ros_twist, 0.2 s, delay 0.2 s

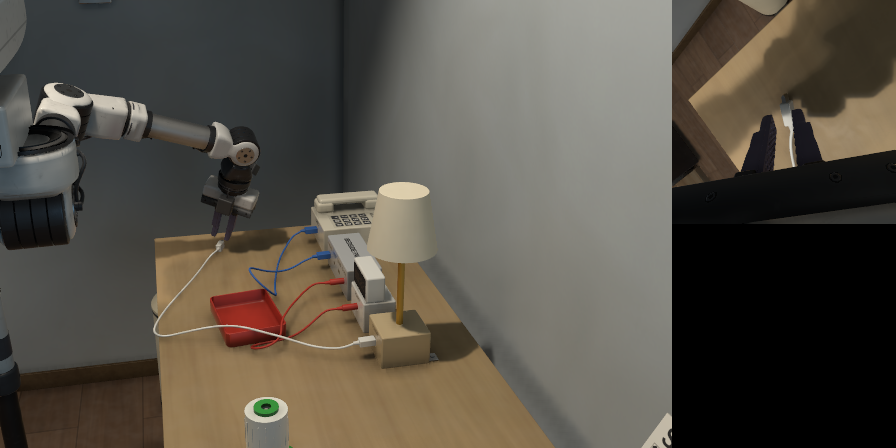R 534 515 794, -21 26 -94, 90 -33 -29, 19. Base. Camera 430 -1141 1494, 20 90 -38, 98 -21 0

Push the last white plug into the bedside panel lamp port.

twist: {linear: {x: 0.002, y: 0.000, z: -0.041}, angular: {x: 0.03, y: 0.03, z: -0.01}}
gripper: {position: 0.019}
cmd_vel: {linear: {x: 0.000, y: 0.000}, angular: {z: 0.00}}
